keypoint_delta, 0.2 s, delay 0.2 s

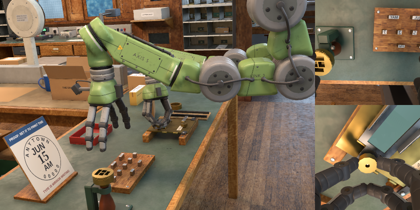R -25 471 1256, 8 97 -21, 94 0 35, 17, tips 18 -16 146, 18 17 146, -18 4 141, -18 -6 142. L -150 350 877, 0 100 0, 33 0 94, 126, tips 18 74 147, 18 -74 147, -18 -74 147, -18 74 147. Base. Camera 535, -2 30 95, 100 7 0

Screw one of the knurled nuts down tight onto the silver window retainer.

R509500499468499531435499480t500516493i500476490m500489495r500511495 L500500500 B500500500
